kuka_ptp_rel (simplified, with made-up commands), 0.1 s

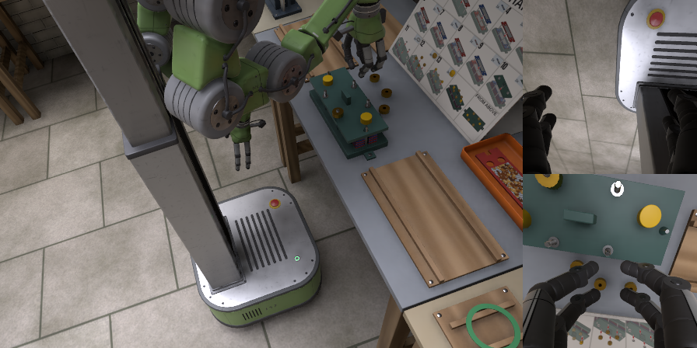R joints -29 -25 86 49 124 142 54, 423 -9 920, -1 -1 -100, -17 98 -1, 24, tips 19 -20 147, 18 20 147, -18 20 147, -18 -20 147. L joints -17 -29 -6 82 17 -74 129, 66 215 526, -24 12 -96, -2 -99 -12, 126, tips 18 74 147, 18 -74 147, -18 -74 147, -18 74 147. Torso joints 721. Base. Camera 21 -769 1601, 7 62 -78, 94 -30 -15

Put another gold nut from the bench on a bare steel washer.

R: PTP_REL {A1 -0.39, A2 3.49, A3 -0.66, A4 -3.72, A5 1.21, A6 -1.93, A7 -9.21}
R: GRIP(24.0)
